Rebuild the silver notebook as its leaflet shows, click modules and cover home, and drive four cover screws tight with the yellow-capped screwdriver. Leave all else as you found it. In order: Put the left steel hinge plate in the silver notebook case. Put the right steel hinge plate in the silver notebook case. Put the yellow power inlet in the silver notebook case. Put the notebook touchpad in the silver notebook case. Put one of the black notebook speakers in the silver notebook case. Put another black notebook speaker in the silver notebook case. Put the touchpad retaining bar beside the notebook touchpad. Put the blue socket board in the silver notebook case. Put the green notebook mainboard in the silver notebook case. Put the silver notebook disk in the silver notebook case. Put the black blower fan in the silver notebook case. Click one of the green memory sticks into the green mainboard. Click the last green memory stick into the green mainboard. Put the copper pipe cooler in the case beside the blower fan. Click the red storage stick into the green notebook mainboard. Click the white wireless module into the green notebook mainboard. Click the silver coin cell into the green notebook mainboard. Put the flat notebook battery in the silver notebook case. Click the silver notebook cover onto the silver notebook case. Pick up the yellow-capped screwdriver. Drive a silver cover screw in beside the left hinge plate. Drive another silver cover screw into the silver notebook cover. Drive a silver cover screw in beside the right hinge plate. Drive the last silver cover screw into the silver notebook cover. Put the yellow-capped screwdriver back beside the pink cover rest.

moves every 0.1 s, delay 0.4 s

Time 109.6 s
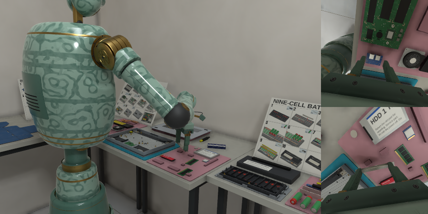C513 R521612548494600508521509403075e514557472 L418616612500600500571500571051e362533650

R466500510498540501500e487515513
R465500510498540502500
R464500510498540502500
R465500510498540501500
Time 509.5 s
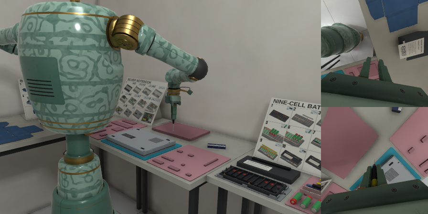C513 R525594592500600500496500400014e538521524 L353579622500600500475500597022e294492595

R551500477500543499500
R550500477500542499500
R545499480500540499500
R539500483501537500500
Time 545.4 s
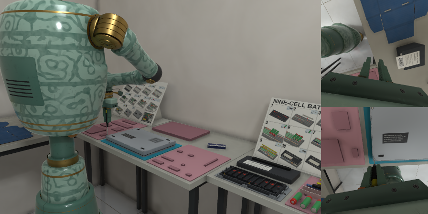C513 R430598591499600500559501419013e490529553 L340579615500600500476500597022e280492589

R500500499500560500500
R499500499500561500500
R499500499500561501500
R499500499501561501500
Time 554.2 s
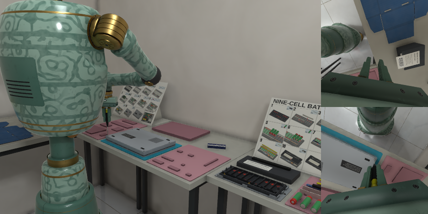C513 R429598591500600500401500490013e489531552 L339579615500600500475500597022e280492589

R500499500500439499500
R501499500500439500500
R500500500500439500500
R500500500499440500500e500501499
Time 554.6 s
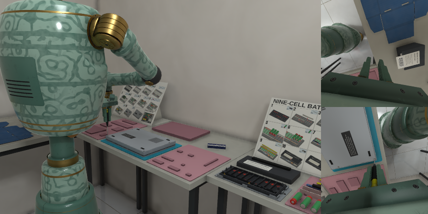C513 R430597591500600500455501411013e490531552 L339579615500600500475500597022e280492589

R500500500500439500500
R500500500500439500500
R500500500500440499500
R499499500500440499500
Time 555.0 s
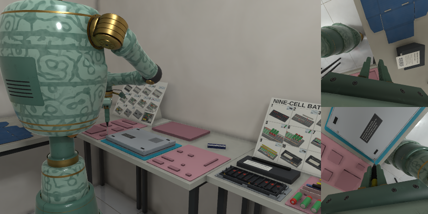C513 R430597591500600501531501405013e490530552 L340579615500600500476500597022e280492589

R499499501500439500500
R499499500499439500500
R500499500499439499500
R499500499500443499500e499502500
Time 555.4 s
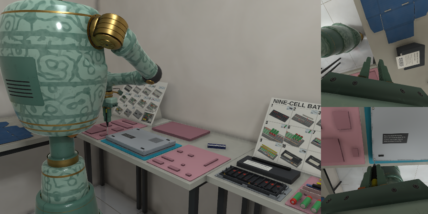C513 R430598591500600500597500474013e490529553 L339579615500600500475500597022e280492589

R499500499500465500500
R500500499500486501500
hold
R500500500500500500500
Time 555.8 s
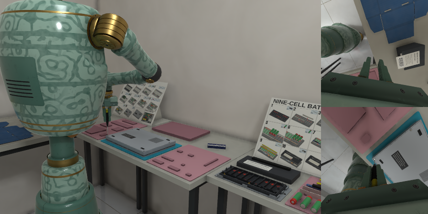C513 R429597592501600500582500557013e489529554 L339579615500600500476500597022e280492589

hold
hold
hold
hold
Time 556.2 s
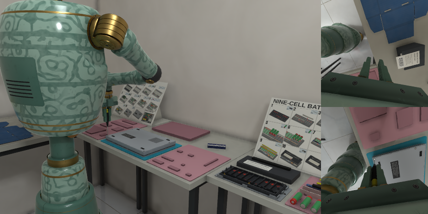C513 R429597592500600500574500567013e490529553 L340579615500600500476500597022e280492589

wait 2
Re501491505
Re501482511
R500499500e501477513
Re501482510
hold
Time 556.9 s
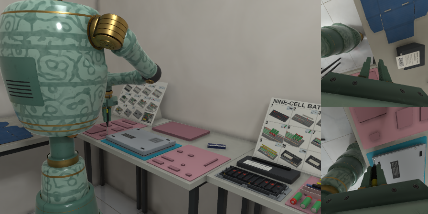C513 R429598592500600500575500567013e490528554 L339579615500600500476500597022e280492589

hold
hold
hold
R500501499500487500500
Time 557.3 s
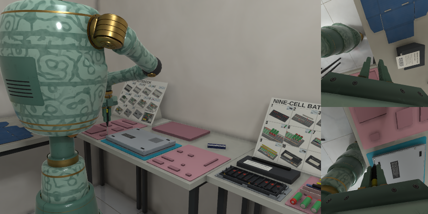C513 R429598592500600500575500567013e490521558 L339579615500600500475500597022e280492589

R500502499500474500500
R500502499500469500500
R500501499500476500500
R500500500500507500500
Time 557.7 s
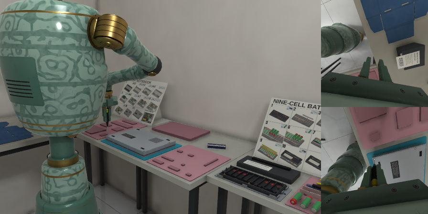C513 R429598592500600500570500571013e490521558 L339579615500600500476500597022e280492589

R500500500501540500500
R501499500501558501500
R501499500500561501500
R501500500500560501500
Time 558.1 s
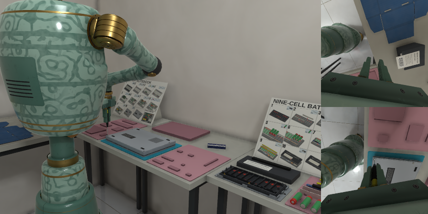C513 R429598591500600500551500586013e490522558 L339579615500600500475500597022e280492589

R500500500500560500500
R500500500500560500500
R500500500499560500500
R500499499500561500500
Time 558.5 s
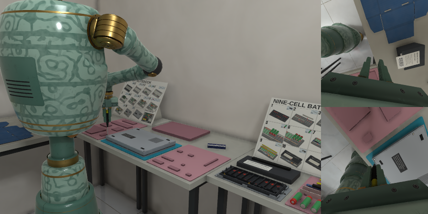C513 R430598592499600500600501507013e490522557 L340579615500600500475500597022e280492589

R500499499500562500500
R501500499500561500500
R500500499500561500500
R500500499501560500500
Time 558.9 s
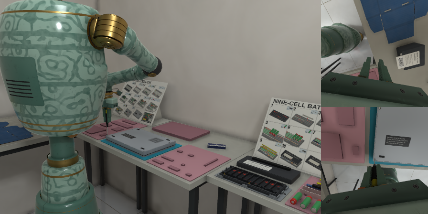C513 R429598591500600500568500427013e490522558 L339579615500600500475500597022e280492589

R500499499501560500500
R500499499500561501500
R500500499500561501500
R499500499500561501500
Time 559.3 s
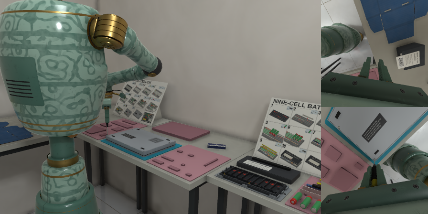C513 R430598591500600500497500400013e490522558 L339579615500600500475500597022e280492589

R499500499501561501500
R499500499500561501500
R500500499500561501500
R500499500500561500500
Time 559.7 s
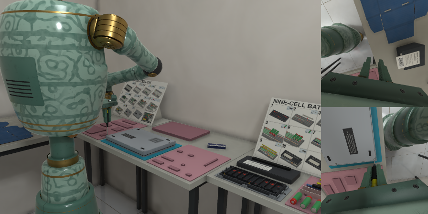C513 R429598591500600500414500448013e490522557 L339579615500600500475500597022e280492589

R500499500500561500500
R499500501500561500500
R499500500500557501500
R500500500500536501500
